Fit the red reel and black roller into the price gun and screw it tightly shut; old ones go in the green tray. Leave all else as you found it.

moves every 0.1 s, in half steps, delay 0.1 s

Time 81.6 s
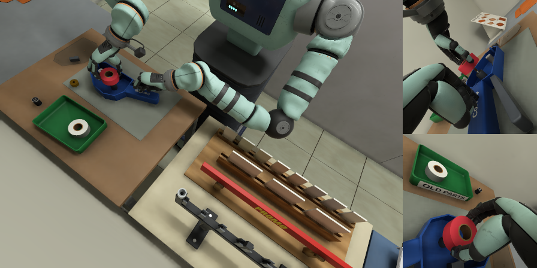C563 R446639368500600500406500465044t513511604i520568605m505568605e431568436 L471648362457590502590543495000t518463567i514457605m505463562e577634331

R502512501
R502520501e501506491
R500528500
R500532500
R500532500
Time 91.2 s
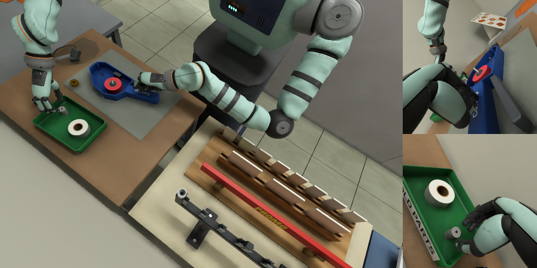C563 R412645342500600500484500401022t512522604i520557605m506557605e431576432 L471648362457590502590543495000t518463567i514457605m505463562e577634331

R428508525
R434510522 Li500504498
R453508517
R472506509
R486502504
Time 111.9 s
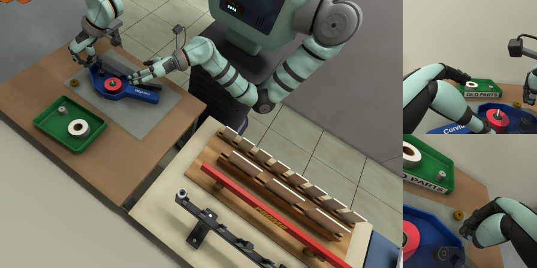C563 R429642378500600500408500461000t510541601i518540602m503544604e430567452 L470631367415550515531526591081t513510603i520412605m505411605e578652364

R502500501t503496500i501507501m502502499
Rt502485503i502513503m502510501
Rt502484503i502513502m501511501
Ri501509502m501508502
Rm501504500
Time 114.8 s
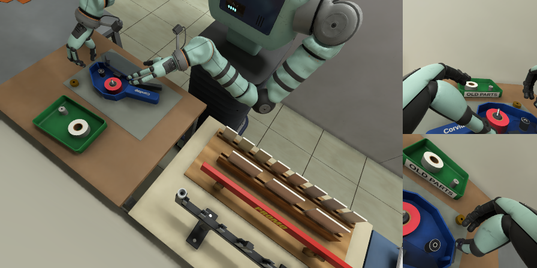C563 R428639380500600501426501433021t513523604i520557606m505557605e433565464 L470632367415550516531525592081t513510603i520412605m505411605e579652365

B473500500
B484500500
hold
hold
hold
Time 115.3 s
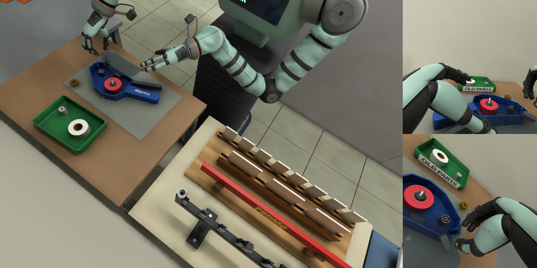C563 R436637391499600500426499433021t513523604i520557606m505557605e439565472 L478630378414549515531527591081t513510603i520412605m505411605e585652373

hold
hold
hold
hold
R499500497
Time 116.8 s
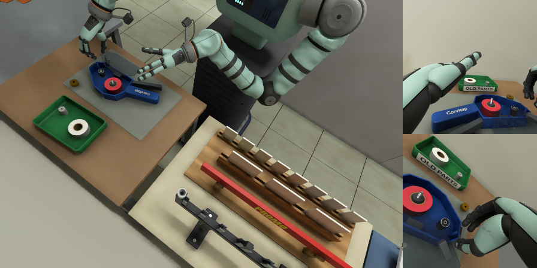C563 R434639389500600500426500433021t513523604i520557606m505557605e439565472 L477631376415550515531526591029t559421566i522384586m504376591e584652373

Lt496508507i493525517m499527515
Lt491519510i493554522m500571510
Lt482530508i495563515m501583482
Lt472537498i498549503m502560462
Lt478530495
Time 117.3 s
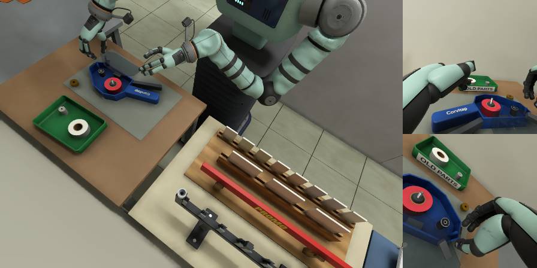C563 R434639389500600500426500433021t513523604i520557606m505557605e439565472 L477631376415550515531526591000t542432574i514430608m504439600e584652373

Lt486517495i501513497
Lt494507497i500506499m500502494
Rt500499500 Lt496504498i500503499m500501495
R505496503497502501500 L501498498498504496500t499502499m500500496
R507498504492506502500 L499498495493510492500t499501499i500502500
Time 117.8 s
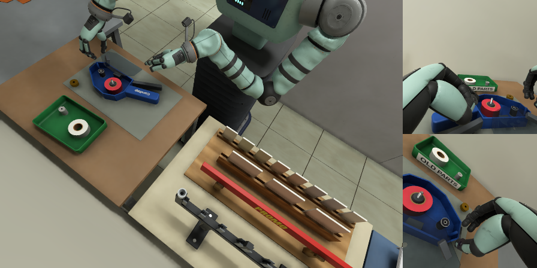C563 R434639389500600500426500433021t513523604i520557606m505557605e439565472 L477631376415550515531526591000t520461568i514458605m505464565e584652373

R508500507489510503500 L499496490489516487500t499501500i500499500
R508500509489510503500 L498498487487522483500i500499500
R508500509491510504500 L498498487487522483500
R509500508491510504500 L498498487485522482500i500502500e488470442
R509500508489510503500 L495498488484522484500e487460430
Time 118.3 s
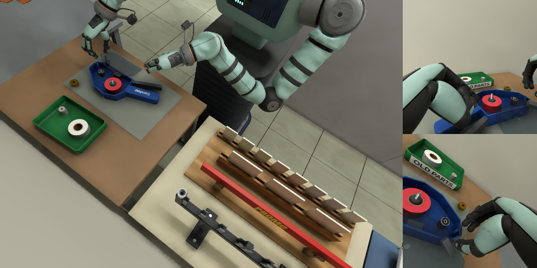C563 R436639390497600492421493439022t513522604i520557606m505557605e439566474 L476632374425562523549529582000t518463568i514459604m505463563e583648363

R509500508489510503500 L495498488483522485500e488450421
R509500508490510506500 L497500489481522484500i500499500e490450429
R509500508490510506500 L498500487480522486500
R509500508489510503500 L498498487481522489500e494466462
R511500509489510503500 L497498489481522489500i500501500e493468468
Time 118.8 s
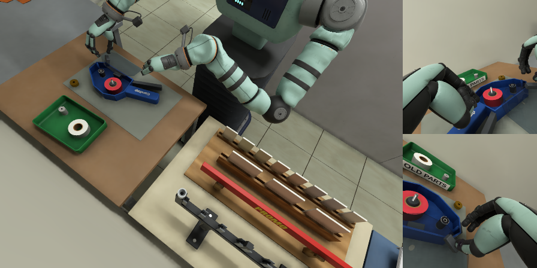C563 R437640392492598482416484448022t513522604i520557606m505557605e439567475 L474633370440576524569533564000t518463568i515460604m505463563e580636345

R511502509490510506500 L496500491480522491500
R509502508490510506500 L497500489479522492500
R509500508490510506500 L498500487479522492500i500499500
R509500508492510507500 L497498489478522494500
R508500507492510507500 L497500489477522496500
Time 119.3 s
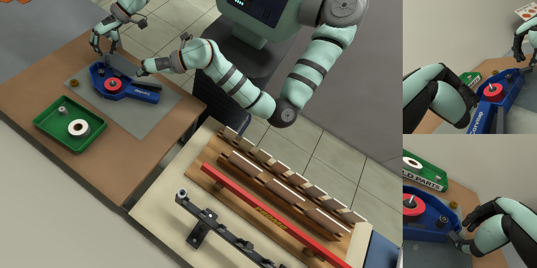C563 R439641394486595473412475459022t513522604i520557606m505557605e439570475 L473634367452586520583537541000t518463568i515461604m505463563e578626336

R509500505491508504500 L498502492477522496500i500499501
R507500504494506503500 L499504490479522497500i500499500
L499508490478522499500
L497514489477522500500i500499501
L499522490478522501500i500501500
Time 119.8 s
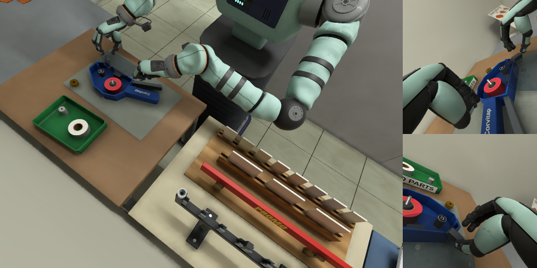C563 R440642395480593468411470467022t513522604i520557606m505557605e438573474 L472637364458590509590540513000t518463568i515461604m505463563e577617329

L501530494483518502500i500501500
L502538497490510501500i500499500
R503496502 L501534498495504501500
L502522501
L502510501i499499500
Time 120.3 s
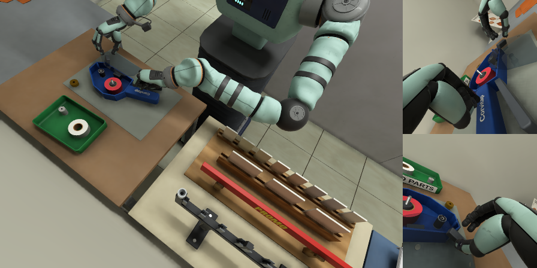C563 R440642395480593468411470467022t513522604i520557606m505557605e438573474 L471646362458591502591542495000t518463568i515462604m505463563e578617329

Li499500500
hold
Li500498501
hold
L504502500i500498501
L504508500
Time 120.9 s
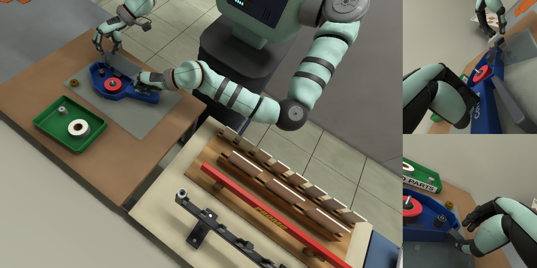C563 R440642395480593468411470467022t513522604i520557606m505557605e438573474 L471648362458591502591542495000t518463568i515461604m505463563e578618329

L502510501
L502512501
L500514500
L500516500i500501500
L500518500
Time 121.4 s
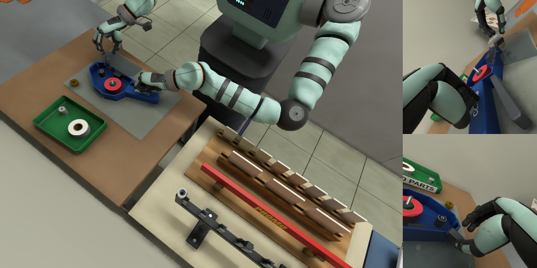C563 R441642395480593468411470467022t513522604i520557606m505557605e438573474 L472648362457590502590543495000t518463568i515459605m505463563e579618330

L498518499
Li500503499
hold
Li500504499
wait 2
R497504498 L498518499
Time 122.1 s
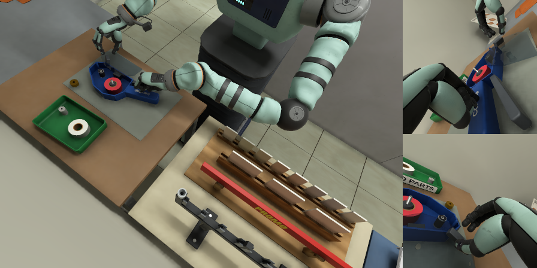C563 R440642395480593468411470467022t513522604i520557606m505557605e438573474 L472648362457590502590543495000t518463568i514459605m505463563e579619330

R496512495499498502500 Li500504499
R495516493
R495518493t500501500i500498500m500499500 Li500503499
R494518494t500504500i500495500m500495500 Li501504498
R496514495
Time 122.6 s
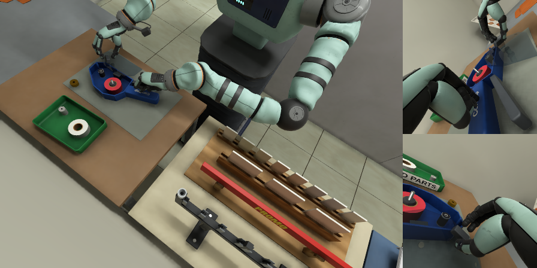C563 R439646393480592468411469466021t513522604i520556606m505556605e437576472 L472648362457590502590543495000t518463568i514459605m505463563e579619330

R498508496t500504500 Li501505498
Ri500497499
Rt501511497i499493498m500495498
Rt502519493i499489496m499491496 Li501506498
Rt502521491i498488496m499490495
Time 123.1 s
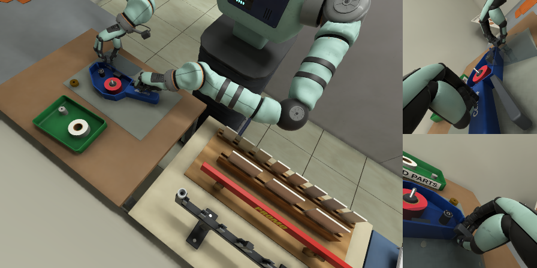C563 R439648393480592468411469466009t513529604i519550605m506550604e437577471 L472648362457590502590544495000t518463568i514458605m505463563e579619330

Rm499491496 Li501507498
Rt502519492
Ri499489496m500491496
Li501505498
hold
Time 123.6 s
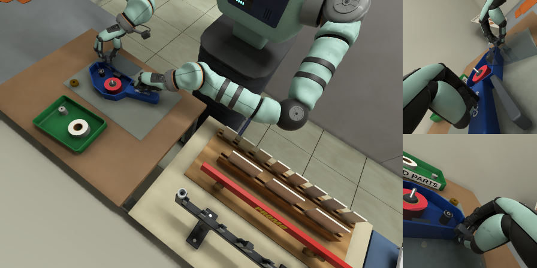C563 R439648393480592467411469466007t513530603i519549605m505549604e437577471 L472648362457590502590543495000t518463568i514459605m505463563e579619330

R500496500
R500488500
R499478497504500498500
R498474492510500494500
R496476486515500490500
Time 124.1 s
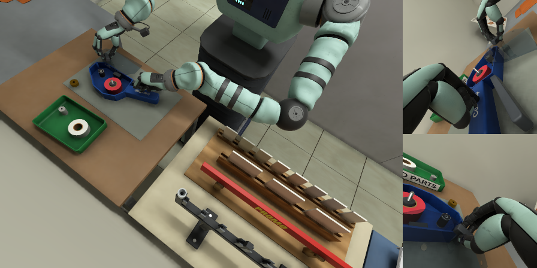C563 R439645393481593470411471465007t513530603i520549605m506550604e437576472 L471648362457590502590543495000t518463568i515460604m505463563e579619330

R497482485518500489500
R497484485519498488500e499480481
R497484485519500488500e498478480
R496484486519500488500e497482477
R495486485519500488500
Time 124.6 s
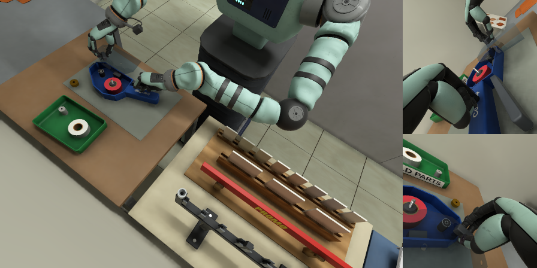C563 R438641389492599486409487461007t513530603i520549605m506550604e437570468 L471648362457590502590543495000t518463568i515460604m505463563e579619330

R496486486518500489500 Li500503499
R498488487515500490500
R499490490511500493500
R499494495
hold
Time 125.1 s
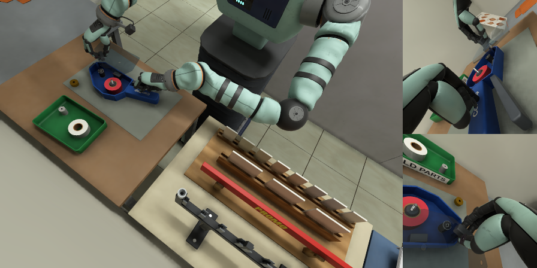C563 R437638387501600500408501460007t513530603i520549605m506550604e437567463 L472648362457590502590543495000t518463568i514459605m505463563e579619330

hold
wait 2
Rt504519492i497489495
R498500499
hold
Li500503498
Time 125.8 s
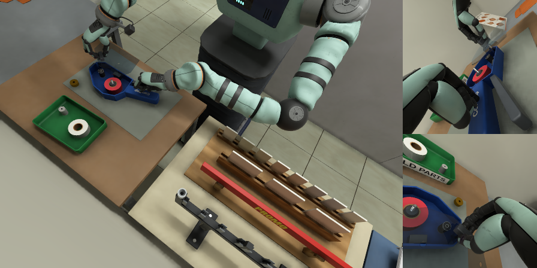C563 R437639386500600500408500460007t513530603i519549605m506549604e437567462 L472648362457590502590543495000t518463568i514459605m505463563e579619330

hold
Li500502499
R499498497
R497498489501498498500 Li500501499
R494498475499498497500 Li500500499
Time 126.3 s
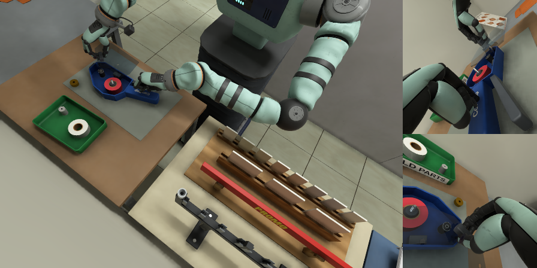C563 R437639386501600500408501460006t514530603i518549605m506549604e437567462 L471648362457590502590543495000t518463568i514460605m505463563e579619330

R490500462497498498500
R488502456497496501500t501519492m499493497 Li500499500
R487502455498496499500
R488502461497496498500
R495506474 Li499498500
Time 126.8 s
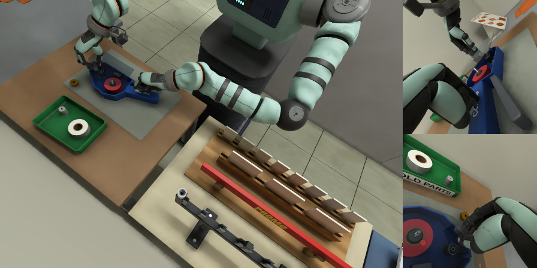C563 R434639375502600499410501457007t513530603i518549605m505549604e436570455 L472648362457590502590543495000t518463568i514459605m505463563e579619330

R496506486
Li499498500
Li499497500
R500500500 L498520499
R500500500
Li499497500
R497500501500502500500 L498520499i499497500
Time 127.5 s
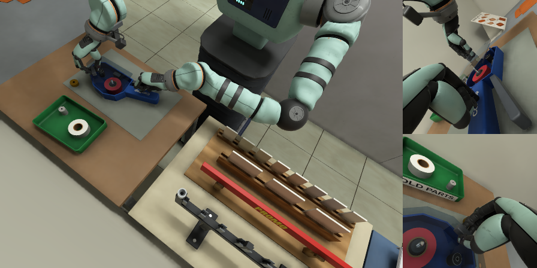C563 R433641372502600498410501457007t513530603i518549605m505549604e436571452 L472648362457590502590543495000t518463568i514459605m505463563e579619330

R497502501499504502500 Li499496500
R497504501
R500508500502500501500
R500510500
R498510499 Li499496501
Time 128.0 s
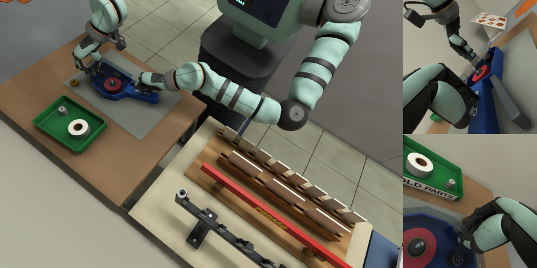C563 R433642372501600498409500458007t513530603i518549605m505549604e436572451 L472648362457590502590543495000t518463568i514458605m505463563e579619330

R498510499
R500510500
R499510502
R497510501
R498510499
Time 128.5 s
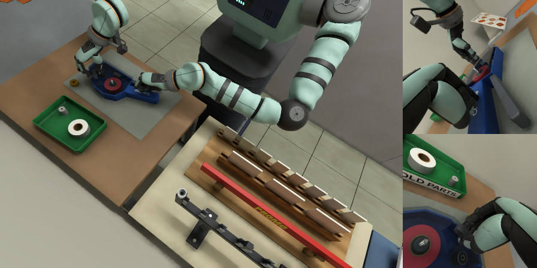C563 R433645372501600498409500458007t513530603i518549605m505549604e436574451 L472648362457590502590543495000t518463568i514458605m505463563e579619330

R498508499t501519492
hold
hold
R499502502t500514495i500491497m500494498
Rt500505498i500497499m500498499
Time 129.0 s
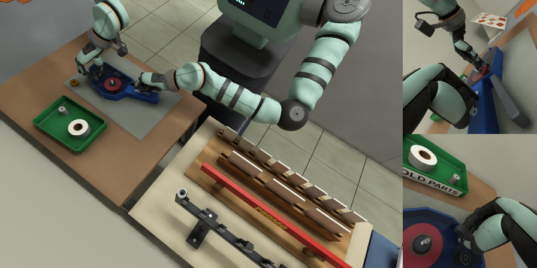C563 R433647372501600498409500458007t513530603i519549605m505549604e436574450 L472648362457590502590543495000t518463568i514457605m505463563e579619330

Rt500499500i500501500m500501500
Rt500499500i499501500m500501500
Rt500498500i499502500m500502500 Li499496500
Rt500498500i499502500m500502500
Rt500498500i500503500m500502500
Rt500498500m500502500
R498500499t500496500i500504500m500504500
R498490499t500496500i500504500
R497480501500498500500m500502500
R491470499500488500500t500498501i501501501 Li499495501
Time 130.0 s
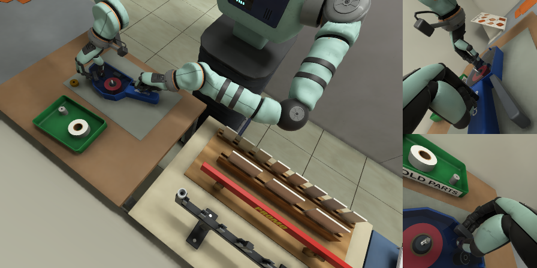C563 R433646372501600498409500458018t512524603i518555605m505555604e436574450 L472648362457590502590543495000t518463568i514458605m505463563e579619330

R483466497500478500500t500495501i501504501m500504501
R480476495500472500500t500494501i501506501m500507501
R477488496500468500500i501505500
R475496495500468500500t500497500
R475502495500468500500e501492514
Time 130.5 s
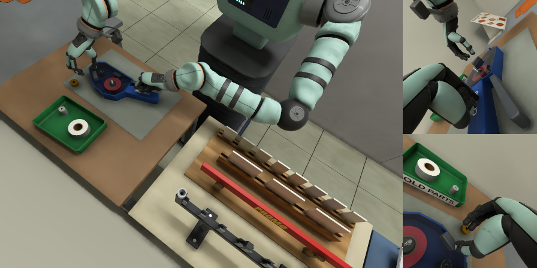C563 R429639371501600498420500440030t512518604i519561606m505561605e436571456 L472648362457590502590543495000t518463568i514457605m505463563e579619330

R477504496502466501500e501492510
R477502496502466501500e500502512
R477502496500468500500e500504504
R477506496500468500500
R478508494500466500500
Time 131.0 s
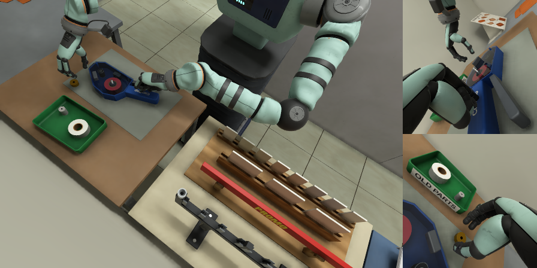C563 R423640370501600500443500418032t512517604i520562605m505562605e436570459 L472648362457590502590543495000t518463568i514457605m505463563e579619330

R477512496500468500500
R477520496499468502500
R480526495501470503500
R486528496502480501500 Li499495501
R492524498500490500500
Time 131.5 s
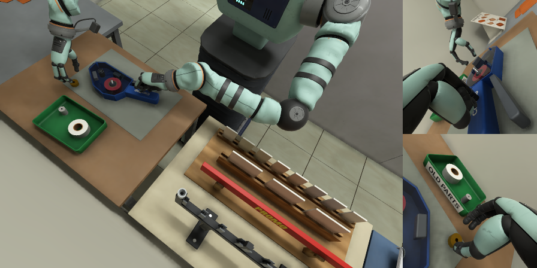C563 R417645369500600500470500405032t512517604i520562605m505562605e436574458 L472648362457590502590543495000t518463568i514458605m505463563e579619330

R496514500
hold
Li499494501
R500500500
hold
R497506501
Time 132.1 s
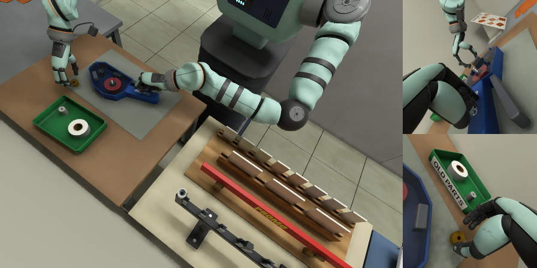C563 R416648369500600500475500403032t512517604i520562605m505562605e436576457 L472648362457590502590543495000t518463568i514457605m505463563e579619330

R495512501500502500500
R493518500
R495522501t500503500i500497500m500497500
R497520501t501502500i500499500m500499500
R500514500t501507499i500497499m500497499
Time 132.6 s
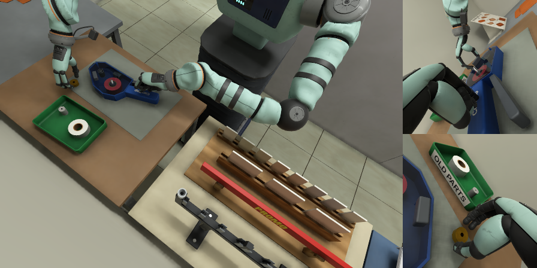C563 R415652369500600500474500404031t512518604i520561605m505562605e436578456 L472648362457590502590543495000t518463568i514457605m505463563e579619330

R500508500t500503500i500497500m500497500
Rt500504499m500497499
Rt501509498i500495499m500495499
R498498499t501510498i499495499m500495499
Rt501513497i499493498m500493498
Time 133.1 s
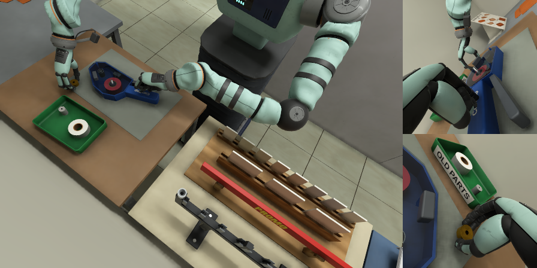C563 R415654369500600500474500404021t513523603i520557605m505557604e436579456 L472648362457590502590543495000t518463568i514457605m505463563e579619330

hold
Rt501512497i499491498m500493498
Rt501513496
hold
hold
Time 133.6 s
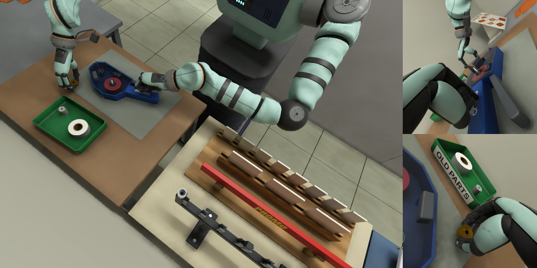C563 R415654369500600500474500404018t513525604i520556605m505555605e436579456 L472648362457590502590543495000t518463568i514457605m505463563e579619330

R500488500
R500474500
R504456500500494500500
R512446500500488500500
R522454499500478500500
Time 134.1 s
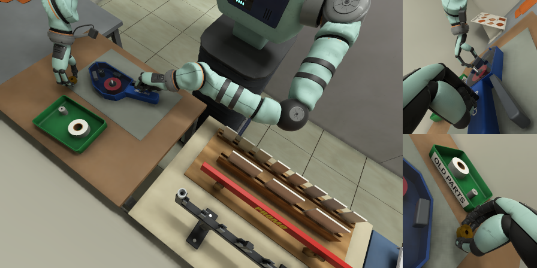C563 R416649369500600500476500403018t513525604i520556605m505555605e436576457 L472648362457590502590543495000t518463568i514457605m505463563e579619330

R532470498500468500500
R533484499500466500500
R533494499501466498500
R533498499501466498500
R535500500500466500500
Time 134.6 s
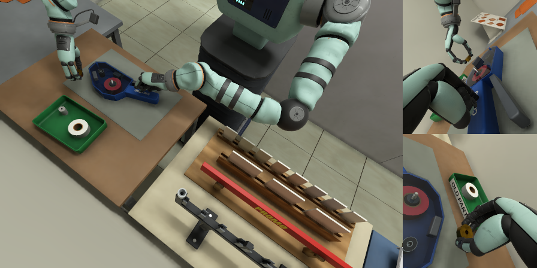C563 R424641368500600500503500400018t513525604i520556605m505555605e436575459 L472648362457590502590543495000t518463568i514457605m505463563e579619330

R535500500500466500500e500506493
R533500499501466498500e500504488
R534498497501466498500
R536500498500466500500
R535500500500466500500
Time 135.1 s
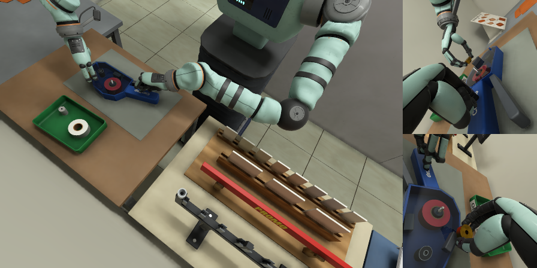C563 R434641368500600500536500407018t513525604i520556605m505555605e436577458 L472648362457590502590543495000t518463568i514457605m505463563e579619330

R533498499501466498500
R533498499501466498500
R533500499500466500500
R526500499500474500500
R518500501500482500500
